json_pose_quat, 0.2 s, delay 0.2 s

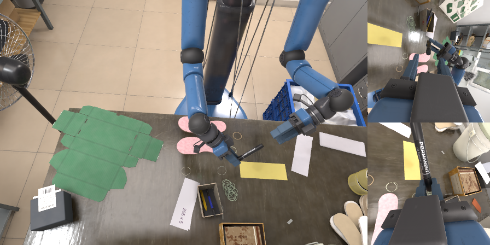R 600 -34 150, 37 69 -62, 87 -1 49, 18. L 546 100 256, 33 -72 -61, -2 -65 76, 50. Base. Camera 882 -271 973, -47 4 -88, -1 100 5
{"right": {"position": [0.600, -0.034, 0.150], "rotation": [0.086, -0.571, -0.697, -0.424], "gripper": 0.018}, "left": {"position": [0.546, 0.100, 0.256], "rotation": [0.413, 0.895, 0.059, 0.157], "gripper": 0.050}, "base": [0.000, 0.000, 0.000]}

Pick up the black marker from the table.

{"right": {"position": [0.601, -0.032, 0.151], "rotation": [0.087, -0.573, -0.692, -0.431], "gripper": 0.000}, "left": {"position": [0.548, 0.096, 0.252]}}
